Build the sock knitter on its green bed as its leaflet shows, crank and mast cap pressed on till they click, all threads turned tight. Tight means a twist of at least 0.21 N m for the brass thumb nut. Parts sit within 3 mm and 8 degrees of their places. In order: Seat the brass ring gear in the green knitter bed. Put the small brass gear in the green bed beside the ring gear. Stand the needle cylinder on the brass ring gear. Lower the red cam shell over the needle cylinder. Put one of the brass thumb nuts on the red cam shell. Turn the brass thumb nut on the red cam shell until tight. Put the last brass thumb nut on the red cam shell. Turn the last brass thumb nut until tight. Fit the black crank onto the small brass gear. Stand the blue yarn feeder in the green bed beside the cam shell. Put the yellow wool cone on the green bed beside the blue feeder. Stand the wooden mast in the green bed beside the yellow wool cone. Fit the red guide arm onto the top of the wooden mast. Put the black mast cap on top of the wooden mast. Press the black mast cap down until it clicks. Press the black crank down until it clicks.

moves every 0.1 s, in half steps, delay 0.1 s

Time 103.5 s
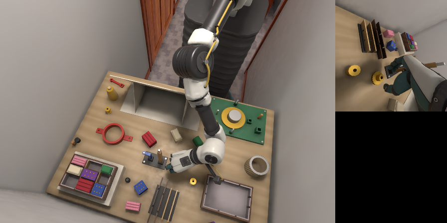C564 R507721294488596527408500460046t515516624i524577625m506578625r490540566l478539560e516618350

hold
R502490504
R502492504500502500500
hold
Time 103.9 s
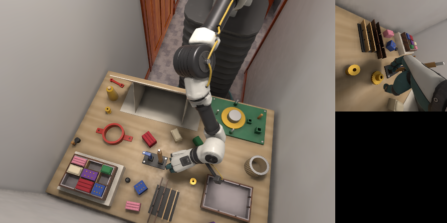C564 R507720294488596527408500460046t515516624i524577625m506578625r490540566l478539560e517617349

R502496504
R500512504
R500528504t500502500i500499500m500499500
R502542506t500509499i500496499m500496499r500500499l501500499
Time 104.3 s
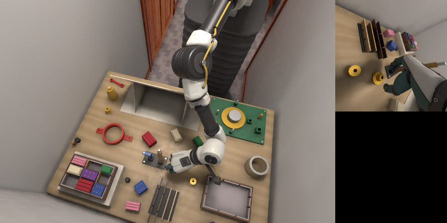C564 R507723294489596527408500461046t515517624i524577625m506578625r490540566l478539560e516621351

R504540504t500502500i500499500m500499500r499500500l501500500
R504532504t501511498i499494499m500495499r500500498l500500499
R502518504t500497500i500500501m500499500r500500501l500500501
R502506504
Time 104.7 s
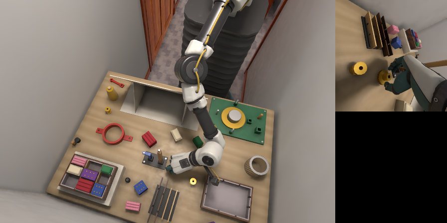C564 R507731294489595527408500461033t516525623i523572625m506573624r490540565l479539559e517640359

Rt499494501m500501501r500500501
hold
Rt500504500i500493499m500496500l500500499
Rt500505500m500495500
Rt500505500i500494500m500495500
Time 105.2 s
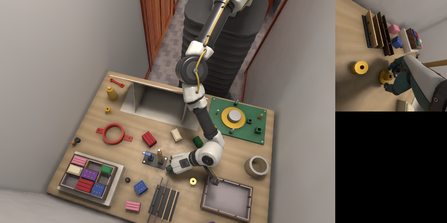C564 R507732295489596527408500461038t515520624i524573626m506574625r490540566l479539560e518640359

Rt500504500i500496500m500495500
Rt500503500i500496500m500495500
Rt500503500i500495500m500495500
Rt500504500i500495500m500495500
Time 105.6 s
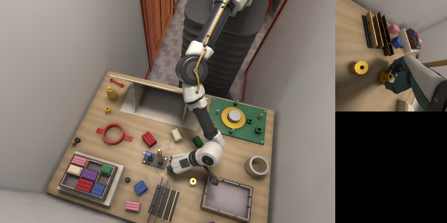C564 R507732294489596527408500461026t515525624i524566625m506567625r490540566l479539559e518640359

Rt500504500i500495500m500495500
Rt500504500i500499500m500495500
Rt500499500m500495500
Rm500495500
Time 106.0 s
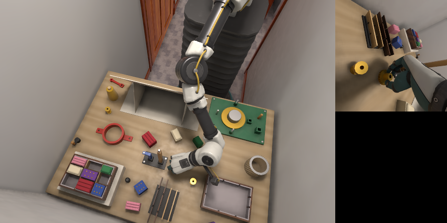C564 R507732294489596527408500461018t515528625i524562626m506560626r490540566l479539559e518640359

Rt500508498i499494498m500497498r500500499
Rt501519495i498490497m499494496r500500497l500500498
Rt502521494l501500497
Ri499491497m500493497r500500497
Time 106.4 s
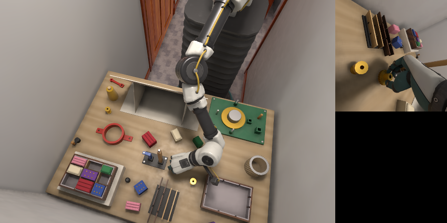C564 R507732295489596527408500461015t515529624i524561625m506559625r490540564l478539558e518640359

Ri499490497m500493497r500500497l501501497
Ri498489497m500492497r500500497
Rt502519494r500500497l500500498
Rt503520493i498489496m499492496r500500497l500500498
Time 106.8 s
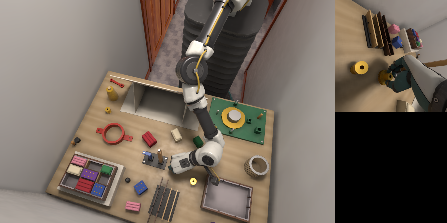C564 R507732295489596527408500461015t515530624i524561626m506558625r490540561l479540555e518640359

Rt503521493l500500498
Rr500501497l500501498
R502496502t503521493i498488496m500492496l500501498
Rt503522492
Rr499501499l500501499
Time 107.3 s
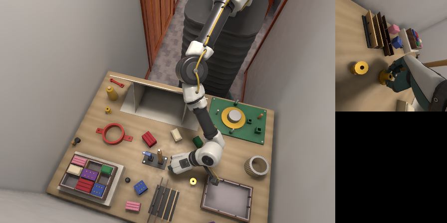C564 R507732294489596527408500461014t515530624i524561625m506558625r491541557l479541552e518640359

R502496502t503523492
Ri498487495m500491496r499502499
Rt503524491
R502484502t503525491i497486495
R502468502t504525491
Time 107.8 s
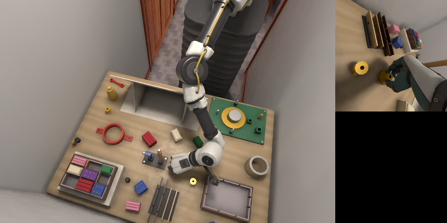C564 R507732294489596527408500461014t515530624i525560625m507558625r490543556l478542551e518641359

R502450500500498502500m499490495
R504440498
R506434498500496504500
R516438497501490510500
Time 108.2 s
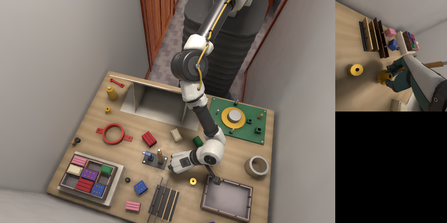C564 R507722294487596526409499460014t515531624i524561626m506558625r490543556l478542551e515622351

R532446496503482520500
R548450495501474526500
R560456499498470526500
R576462510497468522500
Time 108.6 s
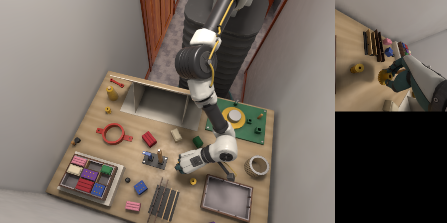C564 R514714292471593524416487447014t515531624i524561626m506558625r490543556l478542551e518617348

R593466521495466516500
R602472534493466510500
R606480544492468506500
R601488556494472500500
